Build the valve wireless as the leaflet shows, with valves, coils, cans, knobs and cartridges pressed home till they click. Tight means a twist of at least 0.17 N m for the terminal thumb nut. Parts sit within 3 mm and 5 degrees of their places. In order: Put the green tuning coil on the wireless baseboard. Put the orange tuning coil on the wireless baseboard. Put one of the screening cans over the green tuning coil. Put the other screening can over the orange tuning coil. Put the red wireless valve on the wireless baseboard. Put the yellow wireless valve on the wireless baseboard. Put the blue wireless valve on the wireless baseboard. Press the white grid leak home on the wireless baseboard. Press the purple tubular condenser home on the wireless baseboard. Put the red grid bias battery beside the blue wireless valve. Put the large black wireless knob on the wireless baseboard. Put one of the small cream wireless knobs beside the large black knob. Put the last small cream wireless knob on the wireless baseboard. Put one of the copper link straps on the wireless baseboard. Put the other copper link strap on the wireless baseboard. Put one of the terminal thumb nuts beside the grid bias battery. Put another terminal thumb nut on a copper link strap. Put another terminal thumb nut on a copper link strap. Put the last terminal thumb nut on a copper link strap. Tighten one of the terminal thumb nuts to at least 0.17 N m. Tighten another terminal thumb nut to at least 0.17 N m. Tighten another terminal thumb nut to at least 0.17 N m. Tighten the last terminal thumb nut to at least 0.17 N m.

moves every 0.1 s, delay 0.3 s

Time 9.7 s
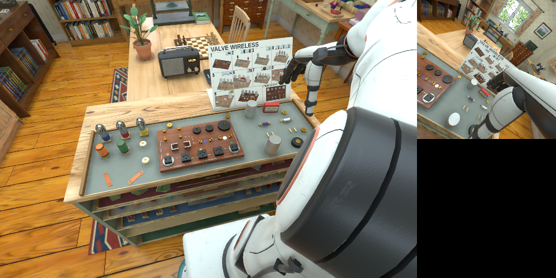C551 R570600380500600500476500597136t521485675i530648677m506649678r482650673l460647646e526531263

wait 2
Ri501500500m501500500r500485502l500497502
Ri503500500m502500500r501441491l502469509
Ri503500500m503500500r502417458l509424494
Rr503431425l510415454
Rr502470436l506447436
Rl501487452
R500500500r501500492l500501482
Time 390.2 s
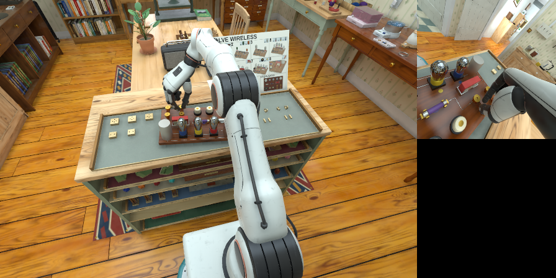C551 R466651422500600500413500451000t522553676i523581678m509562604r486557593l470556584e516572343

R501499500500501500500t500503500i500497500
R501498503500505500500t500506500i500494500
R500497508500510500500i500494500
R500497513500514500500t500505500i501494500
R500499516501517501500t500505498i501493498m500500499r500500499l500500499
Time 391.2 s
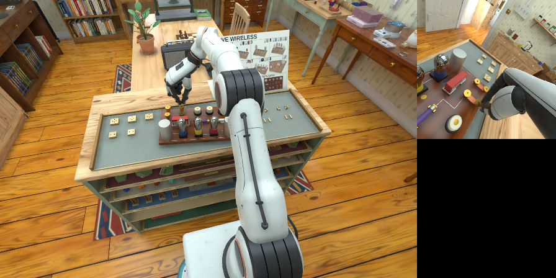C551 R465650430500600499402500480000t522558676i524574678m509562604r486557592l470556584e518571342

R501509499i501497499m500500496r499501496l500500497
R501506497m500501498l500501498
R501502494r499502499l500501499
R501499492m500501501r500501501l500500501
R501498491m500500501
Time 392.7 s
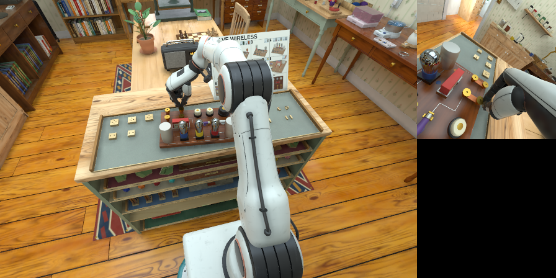C551 R466655426500600501400500492000t517566673i523576679m509562593r486559583l470558575e519562335

Ri505472488r500501499
hold
hold
R501500495
R501500495t508521492i505468486
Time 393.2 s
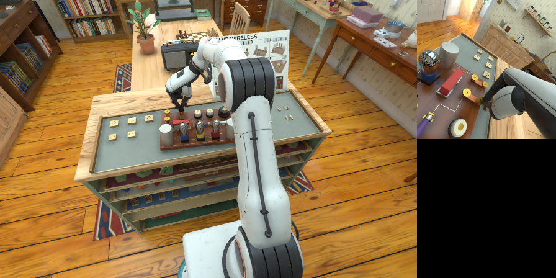C551 R466655424500600501400500492000t516565673i523577679m509564589r485561580l469559573e519560334

R501500498t509530486i507458479
R501500502t510531485
R501500503t509519490i506471486m500500503r500499502l501499502
Rt507494499i502496496m500496506r501496505l502496504
Rt506474502i499521501m500499513r500497511l501497510
Rt505472503i499521501m500499507r500499507l500498506
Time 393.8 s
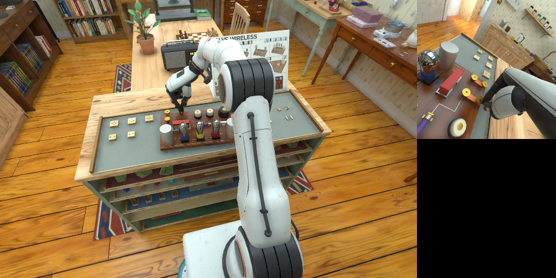C551 R466655425500600501400500491000t515566673i523576679m509564589r486561580l469559572e519561335

Rt502479503m500500504r500500504l500499504
Rt500493501m500500503r500500503l500500503
Ri499501500
R500499499500499500500m500500503r500500503l501500502
R501498496500493500500t500501500i499500500m500500503r500500502l501500501
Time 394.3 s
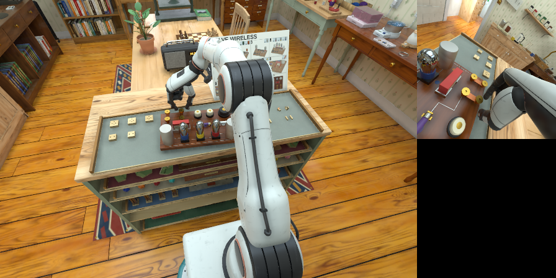C551 R466655425500600500400500491019t521538676i523595679m509562600r486558589l469555581e519562336

R501498493500487500500
R501499492500484500500
R500500492499483500500
R500499492499483500500
R501499492499483500500
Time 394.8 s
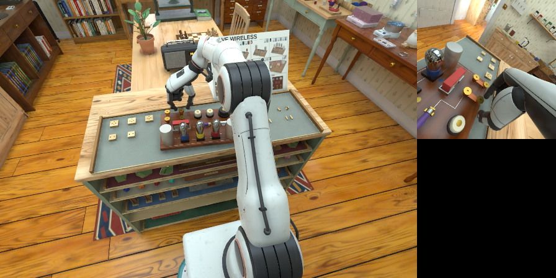C551 R466655424500600501402500481020t521538676i522597679m509561605r486557593l470555584e519564337

R501499492499483499500
R501500492499485499500t501501501
R500499495499490499500
R501499498
hold
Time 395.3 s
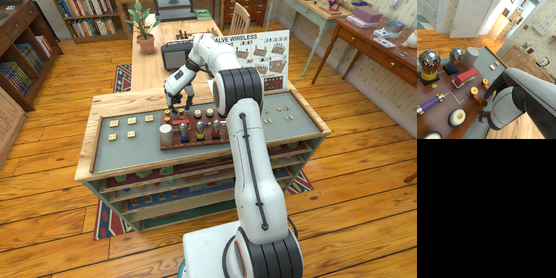C551 R466655420499600501413500451020t521538676i522597679m509561605r486557593l470555584e516570342

hold
R500499500
R500499501
hold
hold
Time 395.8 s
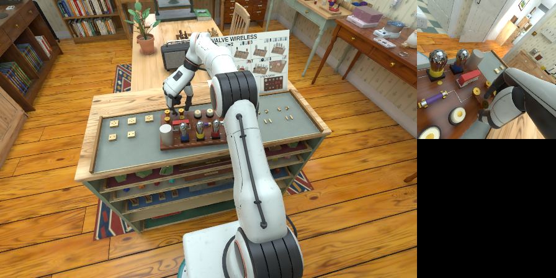C551 R466655419500600500418500443019t521539677i522597679m509561605r486557593l470555584e515573343

Rt500503500i500495500
Rt500509500i501490500
Rt500506500i500493500
Rt500508498i501492498m500500498r500500499l500500499
Rt501515495i502485495m500500496r500500496l500501497
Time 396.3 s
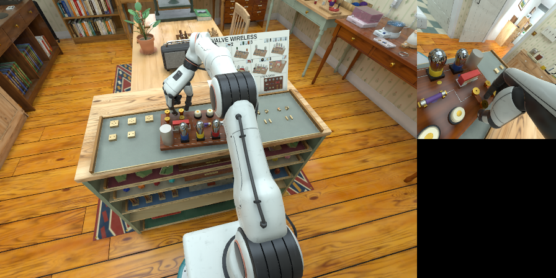C551 R466655420500600500418500443016t522541677i522594679m509561605r486557593l470555584e515574344

Rt502524492i504477492m500499495l501500496
Rt502524492i504477491m500500495r500500496l501501496
R500498499500506501500m500500495r500500496l501501496
R501498499500513501500m500500495r500500496
R501498499500516500500m500500496r500501496l500501497
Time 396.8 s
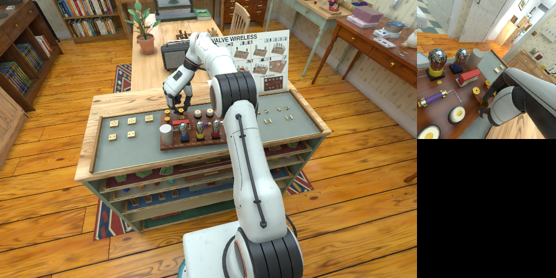C551 R466655420500600500418500443005t522547676i523586678m509561601r486557590l470556581e515574343

R501498499501516500500t504524492m500500496r499501496l500501497
R501498499501516500500i502478492m500500496r499501496l500501497
R501498499501516501500t506524492i502477492m500500496r499501496l500501497
R501498500501516501500
R501498500501516500500t507524492m500502498r500502498l500501498
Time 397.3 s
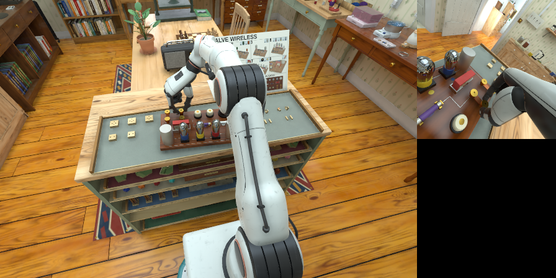C551 R466655420500600499406500465004t519547676i524585678m509562594r486558583l470558576e517566339

R501499500501516500500
R501498500501516501500
R501498500501516501500t508524492m500501499r500502499
R501499500501516500500
R501499500502515500500
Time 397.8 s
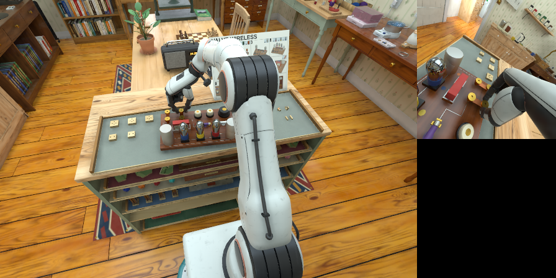C551 R466655420500600499400500495005t518547676i523585678m510563590r486560580l469559572e519558332

R502498500502514500500t509524492
R502498500501514500500
R501499500501514500500
R502499500501514500500t510524492i503477492
R502498500501513500500
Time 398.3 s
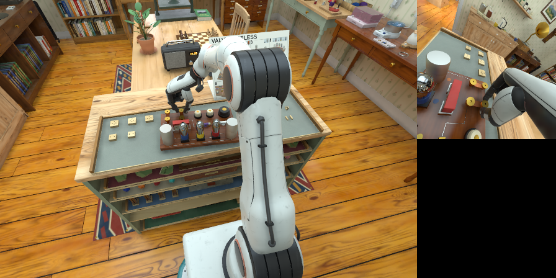C551 R466655420500600499403500524006t518547676i523585678m510564589r486561579l469559572e521551325

R502499500501508499500
Rt511524492
hold
hold
R501499499500500500500t512524492i503477492
